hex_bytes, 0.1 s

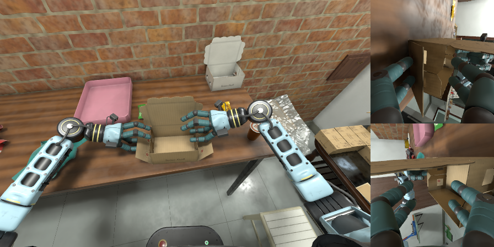R 14 426 311, -92 39 0, 39 92 2, 60, tips 19 -38 131, 19 38 131, -19 37 131, -19 -38 131. L -149 480 311, 89 43 14, 42 -90 7, 60, tips 19 38 131, 19 -39 131, -19 -39 131, -19 38 131. Base. Head -2 52. Camera 547, 0 78 62, 100 0 0

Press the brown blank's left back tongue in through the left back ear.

80080080080080080051C8008008008008008008008008008008008007FC8188337FC77584175E800800800800800800800800800800800800800800800800800
